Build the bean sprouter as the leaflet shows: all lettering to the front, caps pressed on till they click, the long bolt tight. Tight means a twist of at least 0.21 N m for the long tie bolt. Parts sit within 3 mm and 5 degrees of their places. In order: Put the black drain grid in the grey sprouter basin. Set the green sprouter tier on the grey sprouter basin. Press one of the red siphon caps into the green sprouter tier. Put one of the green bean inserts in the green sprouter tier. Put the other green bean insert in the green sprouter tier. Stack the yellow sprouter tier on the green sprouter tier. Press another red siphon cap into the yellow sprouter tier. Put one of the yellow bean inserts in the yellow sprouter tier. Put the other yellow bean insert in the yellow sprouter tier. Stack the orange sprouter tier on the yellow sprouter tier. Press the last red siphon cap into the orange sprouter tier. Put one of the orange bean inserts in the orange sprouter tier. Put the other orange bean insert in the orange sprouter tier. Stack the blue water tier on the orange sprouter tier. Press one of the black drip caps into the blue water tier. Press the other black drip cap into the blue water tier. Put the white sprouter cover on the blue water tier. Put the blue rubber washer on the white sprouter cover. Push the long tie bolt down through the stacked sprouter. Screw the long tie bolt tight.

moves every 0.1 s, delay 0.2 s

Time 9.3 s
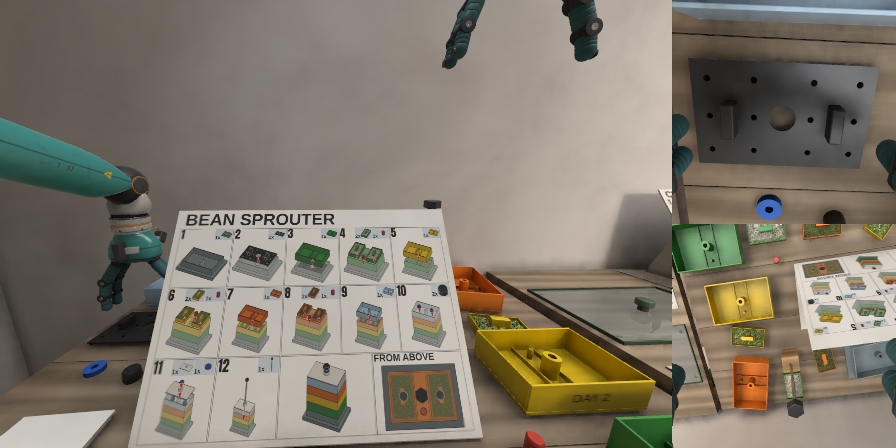C512 R555464324500600500400500505126t500425646i512574647m488574647e595437269 L404563356501600501600499504122t500570646i512431647m488431647e404483283

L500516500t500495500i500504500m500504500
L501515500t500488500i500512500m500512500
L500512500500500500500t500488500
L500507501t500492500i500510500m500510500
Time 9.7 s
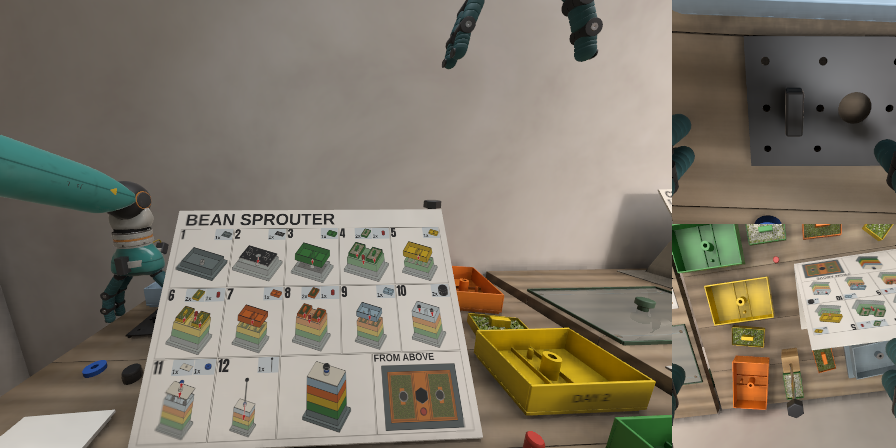C512 R555464324500600500400500505126t500425646i512574647m488574647e596437269 L404570356501600501600499504117t500567646i512434647m488434647e407488283

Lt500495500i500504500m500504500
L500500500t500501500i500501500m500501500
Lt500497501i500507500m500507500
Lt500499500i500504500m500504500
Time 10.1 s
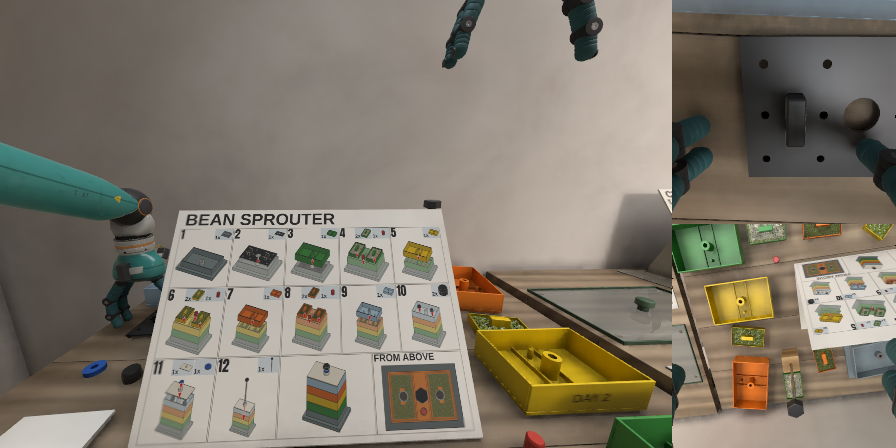C512 R555464324500600500400500505126t500425646i512574647m488574647e595437269 L404572356501600501600499504095t500556646i512444647m488444647e410491284

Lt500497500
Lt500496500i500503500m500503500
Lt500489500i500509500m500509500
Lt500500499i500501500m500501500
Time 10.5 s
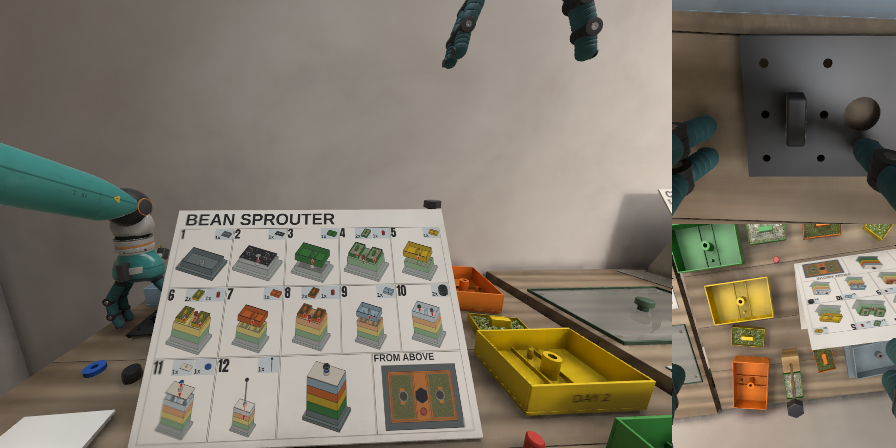C512 R555464324500600500400500505126t500425646i512574647m488574647e595437269 L404573356501600501600499504089t500555646i512449647m488449647e409491284

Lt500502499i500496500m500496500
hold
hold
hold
